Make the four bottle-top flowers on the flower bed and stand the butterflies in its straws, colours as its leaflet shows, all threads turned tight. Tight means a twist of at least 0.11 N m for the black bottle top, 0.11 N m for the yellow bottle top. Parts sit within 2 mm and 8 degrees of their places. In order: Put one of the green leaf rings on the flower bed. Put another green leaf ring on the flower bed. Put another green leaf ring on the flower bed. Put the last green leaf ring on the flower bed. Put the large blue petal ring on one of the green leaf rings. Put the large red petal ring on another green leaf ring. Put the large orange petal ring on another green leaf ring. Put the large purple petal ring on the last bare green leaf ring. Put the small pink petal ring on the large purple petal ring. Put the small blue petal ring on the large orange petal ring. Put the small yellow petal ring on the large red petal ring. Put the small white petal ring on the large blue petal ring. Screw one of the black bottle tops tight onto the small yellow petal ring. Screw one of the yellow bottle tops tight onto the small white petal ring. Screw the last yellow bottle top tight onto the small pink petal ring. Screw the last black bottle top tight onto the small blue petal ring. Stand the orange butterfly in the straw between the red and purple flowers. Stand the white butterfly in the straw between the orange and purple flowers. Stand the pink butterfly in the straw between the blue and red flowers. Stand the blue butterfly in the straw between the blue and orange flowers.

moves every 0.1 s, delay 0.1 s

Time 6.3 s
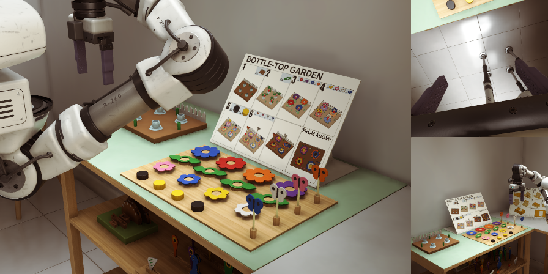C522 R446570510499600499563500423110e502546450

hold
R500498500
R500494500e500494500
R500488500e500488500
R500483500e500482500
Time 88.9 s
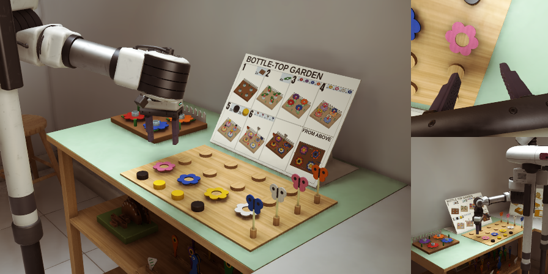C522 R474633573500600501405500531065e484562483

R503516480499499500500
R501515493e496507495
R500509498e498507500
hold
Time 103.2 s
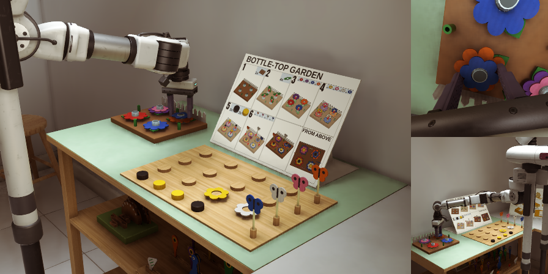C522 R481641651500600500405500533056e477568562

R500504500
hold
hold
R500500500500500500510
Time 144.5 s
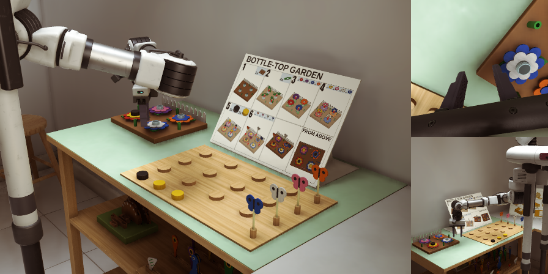C522 R457634612501600501495499600042e488573526

R521501436498473500500e499485431
R521501436498473501500e493483432
R521501436498474501500e487481432
R521500436499474500500
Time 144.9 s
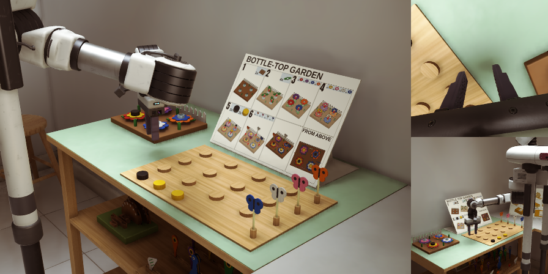C522 R466634584500600501456499590042e487567496

R520500436499473500500
R520500436499473500500
R520500437499473500500
R521500437499473500500e462475450
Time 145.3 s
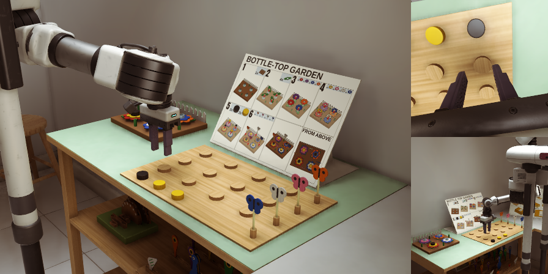C522 R475634557500600501425500566042e477557468

R520500438499474501500e459479454
R517504444499477501500
R514510456499481500500
R510515471499487500500
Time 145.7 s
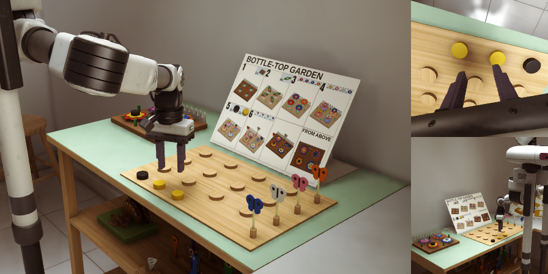C522 R484634531500600501406500533042e460547448

R505516486500494500500
R502513496500498500500
hold
hold
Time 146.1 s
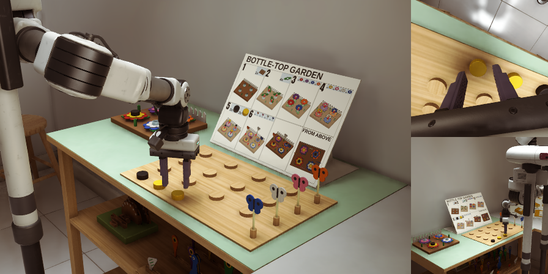C522 R486641523500600500402500521042e456547445

hold
R501506501
R502512501
R502515501
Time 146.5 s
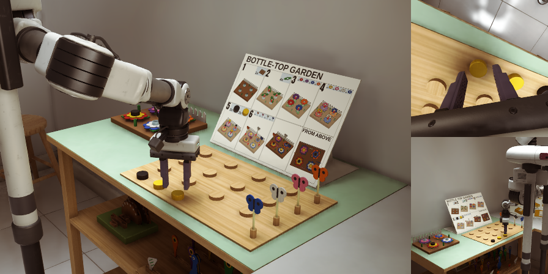C522 R486642523500600500402500521042e456548445

R501513500
R500508500
R500504500500500499485
hold
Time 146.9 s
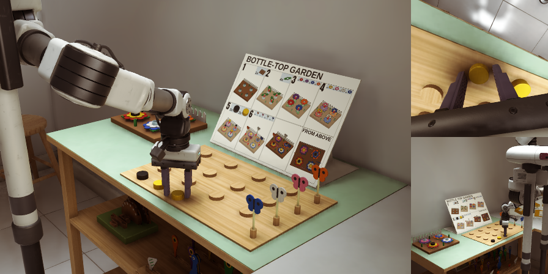C522 R487647523500600500402500521042e457551446

hold
hold
hold
hold
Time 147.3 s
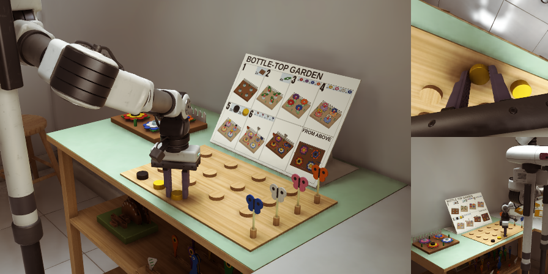C522 R487648523500600500402500521030e457552446

R500499500
R500493500
R500486501500499500500
R498481508500494501500
R496480517499487501500
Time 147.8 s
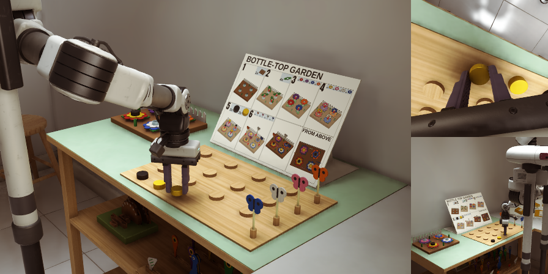C522 R487644524500600500402500520030e457550446

R494486528499479500500e521495517
R492493538500471500500
R491496544500466500500
R491496547500464500500
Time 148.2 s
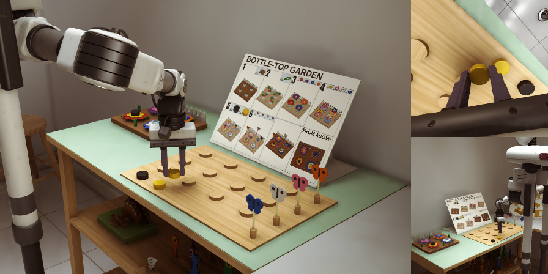C522 R484638537500600500401500484030e465547453

R490495549500463500500
R490495549500462500500
R489496548500463501500e527502545
R489496548500463501500
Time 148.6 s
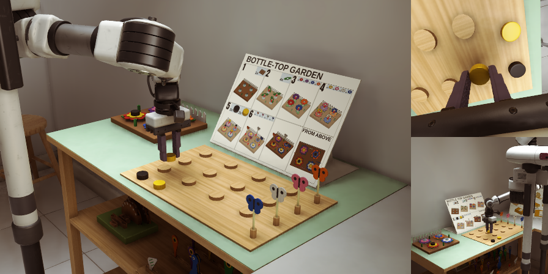C522 R479636558500600499426500433030e480545471

R490495549500463500500
R490495549500463500500
R490495548500462500500
R489495548501462500500e510501547
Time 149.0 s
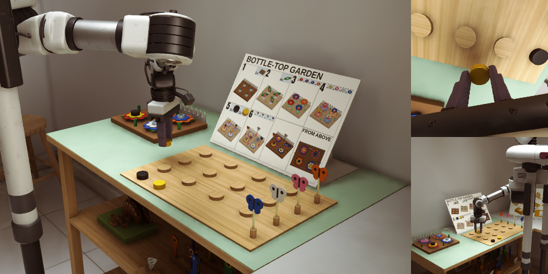C522 R475634579500600499473499404030e489545493

R489495548501463500500e506503548
R490496548500463500500e504502550
R490495549500463500500e501503550
R489495549500463500500
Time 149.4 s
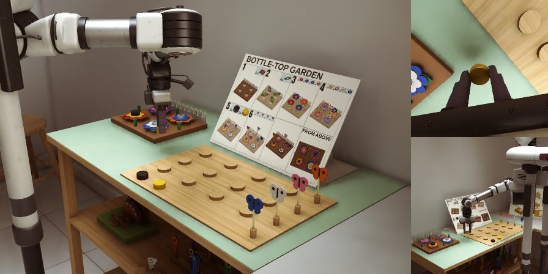C522 R470632600500600500529500404030e492545514

R489496548500462499500
R490494548500462499500
R490495546500464500500
R490497543500466500500
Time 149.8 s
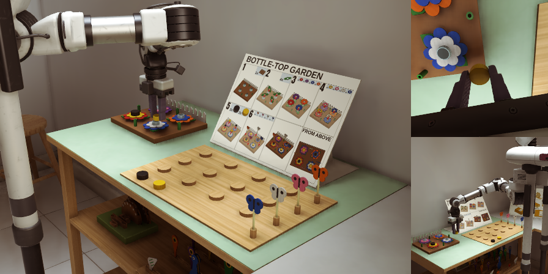C522 R465631620500600499576500435030e490546535

R492504535500473500500
R495511525501480500500
R498514514501489500500
R499514505501496499500
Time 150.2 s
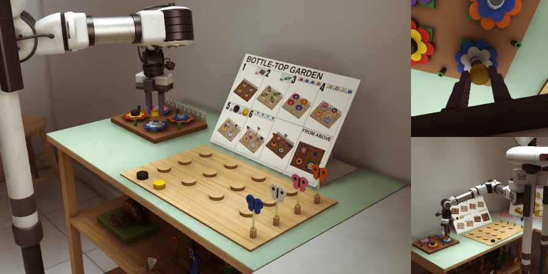C522 R462633634499600500594500467030e486548550

R500509501500499499500
hold
hold
hold
R499501499
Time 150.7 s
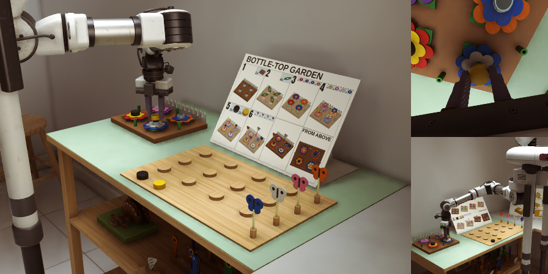C522 R462636635500600500595500468030e485550552

R499504500
R499505500
R499505500
R500504500
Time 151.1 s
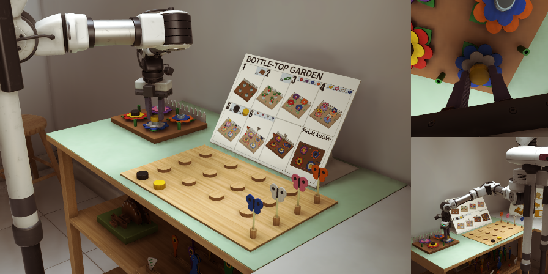C522 R462638634500600500595500468030e485551552

R500504500
R500503500
R500503500
hold
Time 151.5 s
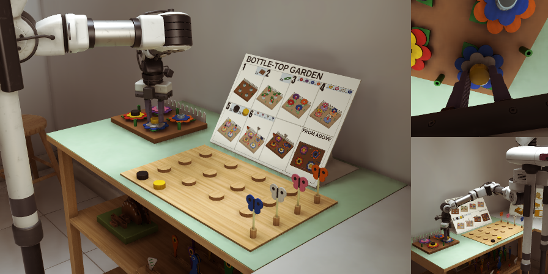C522 R462639635500600500595500468030e485552552

R500502500
R500502500
hold
R500500500
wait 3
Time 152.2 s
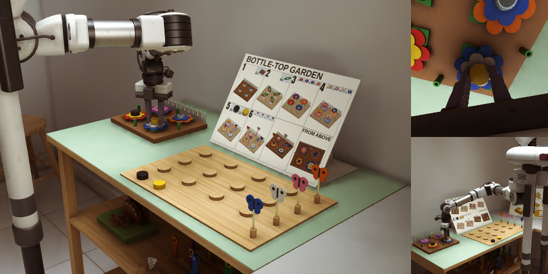C522 R462640634500600500595500468030e485552552

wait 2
R500500500500521501500
R500500500501543501500
R500500500501551501500
R500500500501551501500
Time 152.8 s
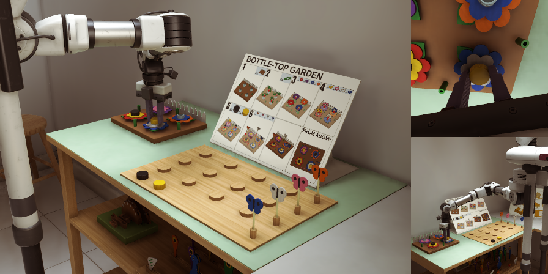C522 R462640634500600500580500440030e485553552

R500501500501552501500
R500501500501552501500
R500501500501551501500
R500501500501551500500
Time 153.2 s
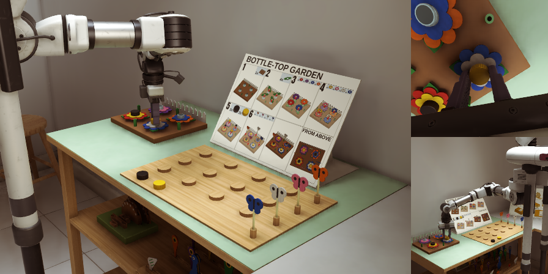C522 R462640634499600499516500401030e485553552

R500501500501552500500e500506499
R500501500501552500500
R500501500501552500500
R500501500501551500500
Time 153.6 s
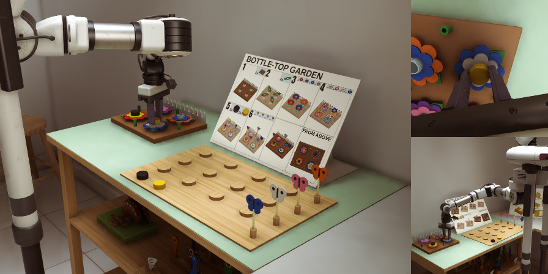C522 R462640635499600500442499419030e485555551

R500501500501551500500
R500501500501552501500
R500501500501552501500
R500501500501552500500
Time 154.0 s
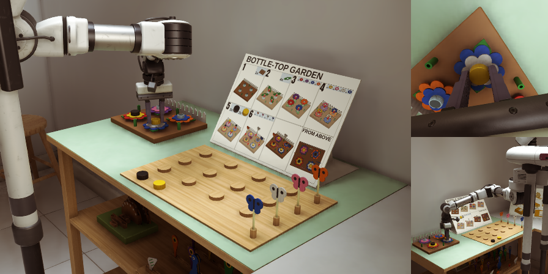C522 R462640635499600500402499483030e485557551

R500501500500551500500
R500501500500551501500e500507498
R500501500501552501500
R500501500501552501500
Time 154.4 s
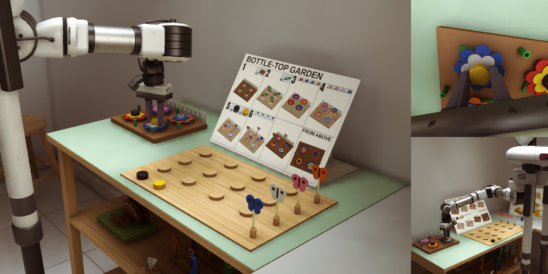C522 R462640635499600500417499556030e485558550

R499501500501552501500
R499501500501552501500
R500501500501551501500
R500501500500551501500
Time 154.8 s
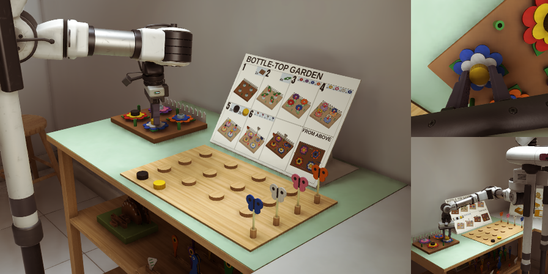C522 R462640635500600501481499598030e485561549

R500501500501552501500e499510498
R499501500501548500510
R500501500500530500508
R499501500500511500500
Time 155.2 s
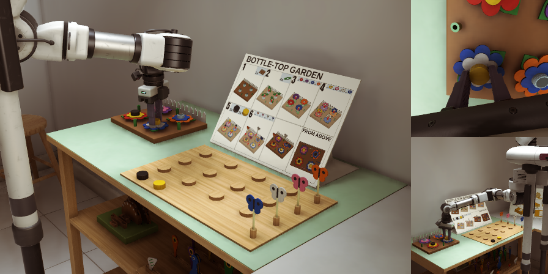C522 R462640635500600501554499584030e485564549

hold
hold
hold
hold
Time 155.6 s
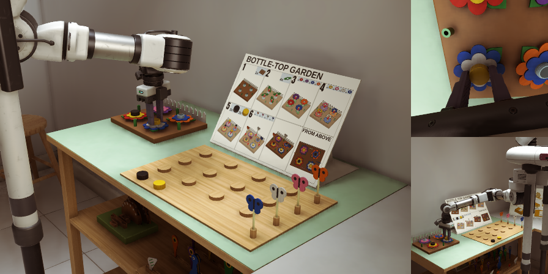C522 R462640635500600500562500579030e485564549

hold
hold
R501499500
R501499500500496500500
R500500500500477500500
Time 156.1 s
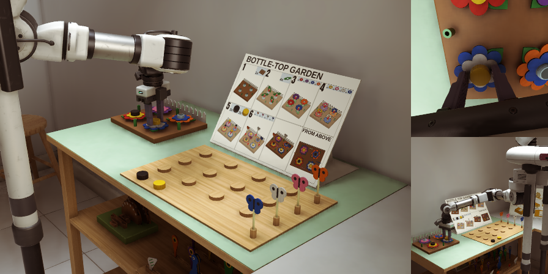C522 R462641635500600500562500579038e485564549

R500500500500456500500
R500500500499446500500
R500500500499445499500
R500499501500445499500
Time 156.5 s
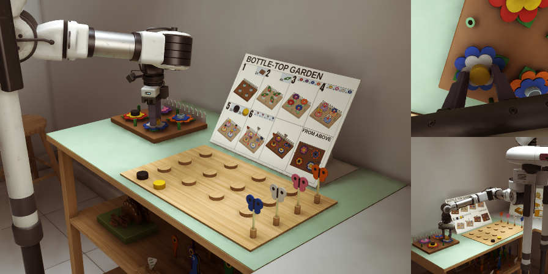C522 R462641634499600500511500599038e485562549

R500499500499445500500
R500500499499445500500e500497502
R500500500500445500500
R500500500500444500500
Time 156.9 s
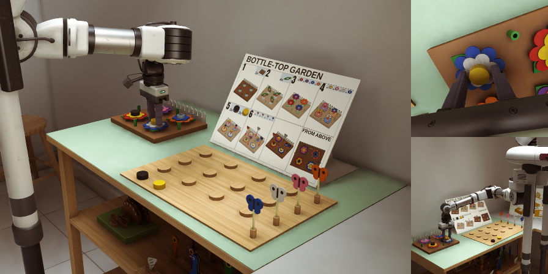C522 R462640634499600500435500576038e485559550

R500499500500444499500
R500500500499445499500
R500500500499445499500
R500500500499445500500
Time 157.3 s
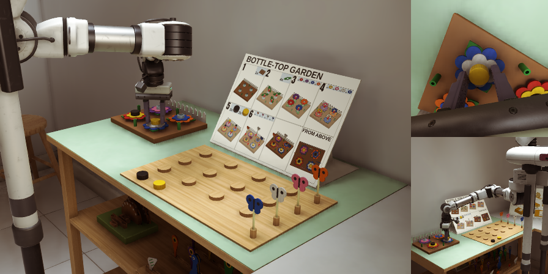C522 R462640634499600500400499502038e485557551

R500500500499445500500
R500500500500445500500e500500500
R500500500500444500500
R500500500499444499500
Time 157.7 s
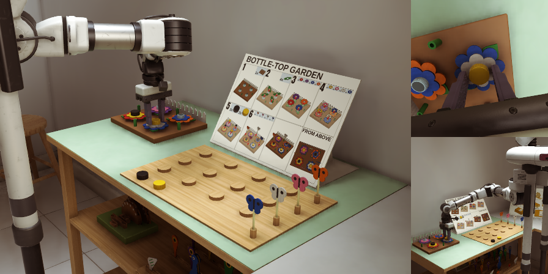C522 R462640635499600500431500428038e485555551

R500500500499445499500
R501499500499445500500
R501499500500445500500
R500500500500445500500
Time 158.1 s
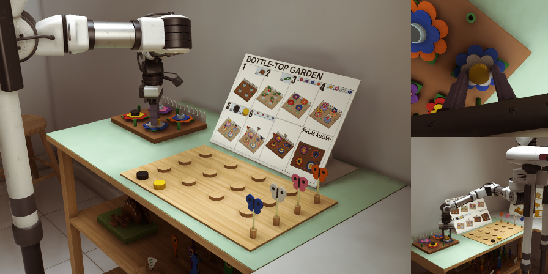C522 R462640634500600500507500400038e485553552

R500500500499445499500e500500500
R500500500499444499500
R499500500499448500500
R500500500499468500500
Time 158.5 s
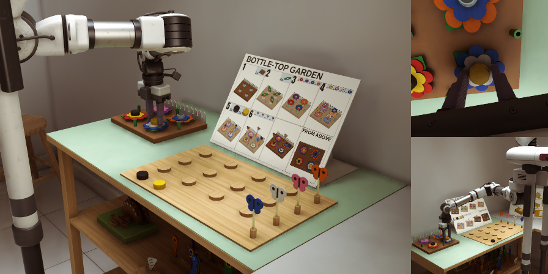C522 R462640634500600500579500438038e485553552

R500500500500489500500
hold
R500500500500500500489
hold
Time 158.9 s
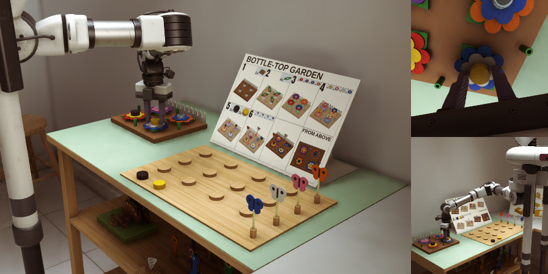C522 R462640635500600500593500463038e485552552

hold
hold
R500500500500504500500
R500500500500523500500
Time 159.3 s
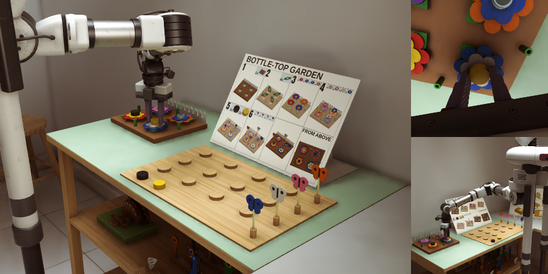C522 R462640634500600500593500463030e485552552

R500500500501544500497
R500500500501554500500
R500500500501555501500
R500500500501555501500
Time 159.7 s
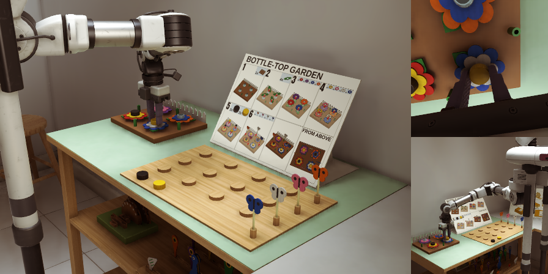C522 R462640634500600500560500420030e485553552

R500500500501555501500
R500501500501556501500e501507496
R500501500501556501500
R500501500501555500500
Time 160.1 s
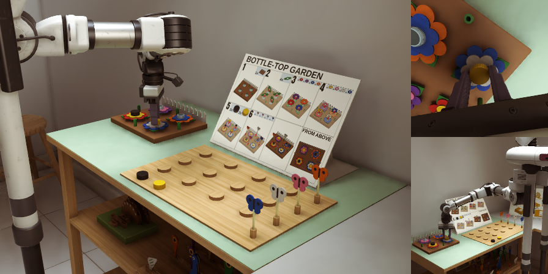C522 R462640634500600499482499402030e485554552

R500501500501555500500
R500501500501555500500
R500501500501555500500
R500501500501556500500
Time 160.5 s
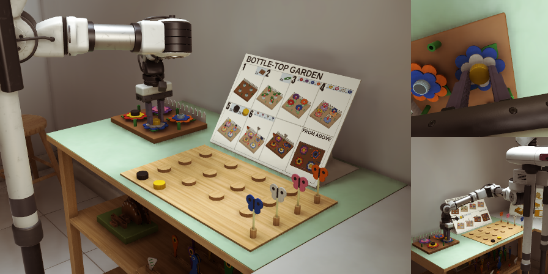C522 R462640635499600500415499447030e485556551

R500501500501556500500
R500501500501555500500
R500501500501555500500e500509497
R500501500501555501500
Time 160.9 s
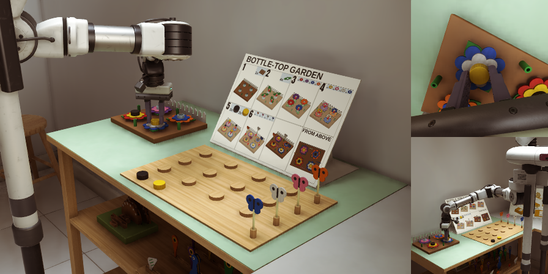C522 R462640635499600500404499528030e485557551

R500501500501555501500
R500501500501556501500
R500501500501556501500
R500501500501555501500
